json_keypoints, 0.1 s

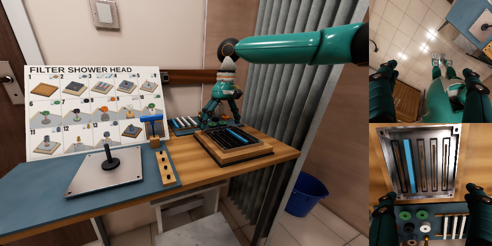R 344 -512 69, 1 2 -100, 53 85 2, 126, tips 0 -78 144, 12 77 145, -12 78 145. L 341 184 389, 0 0 -100, 0 -100 0, 126, tips 0 75 145, 12 -74 147, -12 -74 147. Base. Head -52 22. Camera 165 -73 252, 58 -73 -37, -78 -62 0
{"right": {"points": [342.9, -514.0, 189.3, 305.3, -573.8, 67.9, 382.9, -450.0, 70.8], "thumb": [0.0, -78.4, 143.8], "index": [11.5, 77.4, 144.8], "middle": [-11.5, 77.6, 144.6]}, "left": {"points": [341.5, 183.8, 509.0, 341.3, 110.9, 388.9, 341.4, 257.0, 389.1], "thumb": [0.0, 75.1, 145.4], "index": [11.5, -74.0, 146.6], "middle": [-11.5, -74.0, 146.6]}, "base": [0.0, 0.0, 0.000], "head": [-0.900, 0.383]}

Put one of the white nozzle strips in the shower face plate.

{"right": {"points": [397.8, -527.2, 183.3, 362.9, -584.6, 62.0, 436.1, -466.3, 64.7], "thumb": [0.0, -69.4, 145.8], "index": [11.5, 64.4, 146.8], "middle": [-11.5, 65.6, 146.6]}, "left": {"points": [341.7, 183.8, 509.0, 341.5, 110.8, 388.9, 341.6, 256.9, 389.0]}, "base": [0.1, -0.1, 0.000]}
